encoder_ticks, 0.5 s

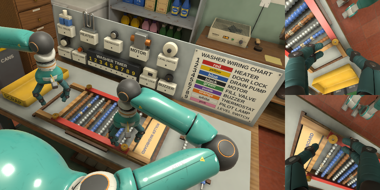R joints 106 74 -52 134 -71 100 145, 357 -168 98, 1 -1 -100, -54 84 -1, 56, tips 0 -42 146, 12 31 147, -12 31 147. L joints 123 72 -59 128 -62 99 -127, 356 144 158, 1 0 -100, -81 58 -1, 55, tips 0 42 146, 12 -30 147, -12 -30 147. Torso joints 385. Base. Camera -75 -358 710, 73 25 -64, 41 -91 11
3260,2886,1455,3575,1238,3183,3701,56,0,-42,146,12,31,147,-12,31,147,3443,2869,1371,3507,1342,3176,600,55,0,42,146,12,-30,147,-12,-30,147,385,0,0,2048

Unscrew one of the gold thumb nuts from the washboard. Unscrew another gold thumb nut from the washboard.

3259,2887,1456,3575,1238,3182,3700,28,0,-26,144,12,22,145,-12,22,145,3305,2883,1404,3584,1247,3144,237,27,0,25,145,12,-21,146,-12,-21,146,385,0,0,2048
